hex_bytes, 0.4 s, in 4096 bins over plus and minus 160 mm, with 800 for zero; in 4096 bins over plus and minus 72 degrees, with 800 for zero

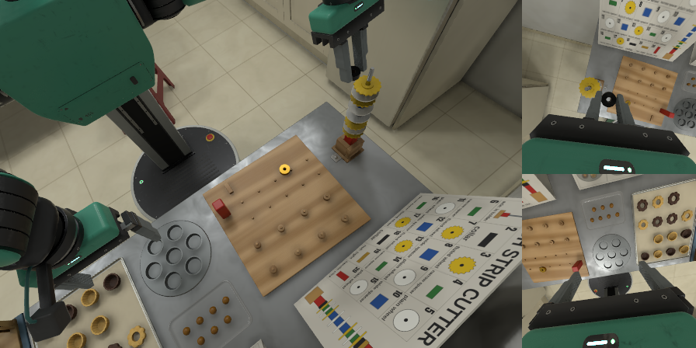R -276 410 66, 0 100 0, -82 0 -58, 110. L 117 375 377, 22 94 -27, -77 0 -64, 27. Camera 1457, -11 90 43, 99 13 0

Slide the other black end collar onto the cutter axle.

8008018008008008000008675F485B7C08108ACFFF
